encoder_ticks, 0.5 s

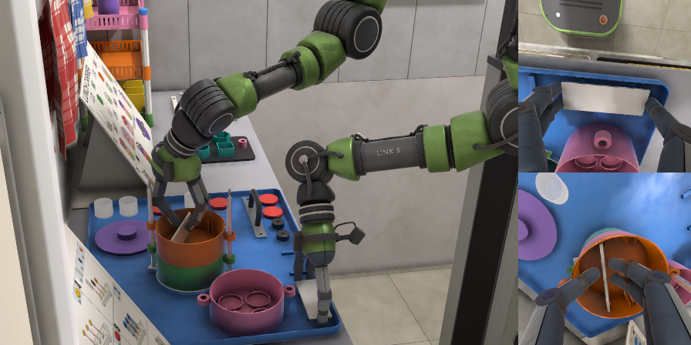R joints -29 23 60 -31 -64 -116, 578 10 111, -7 4 -100, -91 42 8, 11, tips 0 -15 145, 12 14 147, -12 14 147. L joints -24 -8 83 -36 -93 -62, 366 165 27, 1 -1 -100, 0 100 -1, 106, tips 0 62 146, 12 -61 147, -12 -61 147. Torso joints 811. Base. Camera 660 1103 761, -18 -87 -45, -98 19 2
1715,2306,2730,1690,1325,723,11,0,-15,145,12,14,147,-12,14,147,1775,1962,2988,1639,994,1347,106,0,62,146,12,-61,147,-12,-61,147,811,0,0,2048

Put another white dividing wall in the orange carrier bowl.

1714,2204,3020,1755,1123,643,12,0,-14,145,12,13,147,-12,14,147,1912,1863,3192,1870,1034,1409,91,0,54,148,12,-54,148,-12,-54,148,811,0,0,2048
